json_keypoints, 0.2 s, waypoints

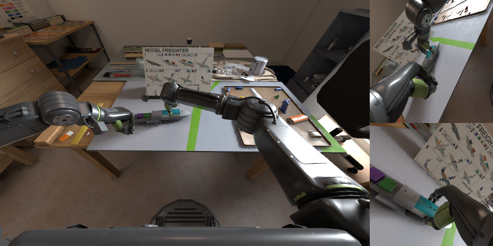R 585 80 62, -1 -1 -100, 99 11 -1, 40, tips 14 18 124, 24 73 125, 7 73 125, -10 43 56, -22 42 51. L 395 223 141, 0 -1 -100, -84 54 -1, 0, tips 15 -41 124, 24 -49 125, 6 -50 125, -10 -41 61, -21 -40 55. Base. Head 0 49. Camera 98 2 535, 65 0 -76, 0 -100 0
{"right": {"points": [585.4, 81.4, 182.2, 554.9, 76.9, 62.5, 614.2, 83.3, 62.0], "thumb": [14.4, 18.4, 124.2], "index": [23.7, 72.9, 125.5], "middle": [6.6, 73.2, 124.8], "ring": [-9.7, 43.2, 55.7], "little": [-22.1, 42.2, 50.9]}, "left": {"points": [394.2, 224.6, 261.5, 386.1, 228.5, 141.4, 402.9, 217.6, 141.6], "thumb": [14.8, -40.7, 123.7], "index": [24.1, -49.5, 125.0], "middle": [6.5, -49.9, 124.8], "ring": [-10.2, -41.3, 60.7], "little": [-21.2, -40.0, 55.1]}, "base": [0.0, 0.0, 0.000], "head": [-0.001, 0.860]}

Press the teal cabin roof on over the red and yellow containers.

{"right": {"points": [585.7, 81.5, 182.7, 562.5, 77.5, 63.0, 606.9, 82.4, 62.5], "thumb": [18.7, 55.2, 112.6], "index": [22.2, 55.4, 121.3], "middle": [5.8, 56.5, 119.2], "ring": [-9.8, 43.4, 55.5], "little": [-21.8, 42.2, 51.0]}, "left": {"points": [395.2, 224.3, 261.3, 387.2, 228.2, 141.2, 404.0, 217.3, 141.4], "thumb": [15.0, -44.3, 122.5], "index": [22.7, -47.2, 124.4], "middle": [6.3, -48.3, 124.1], "ring": [-10.4, -41.6, 60.7], "little": [-21.0, -39.5, 55.1]}}
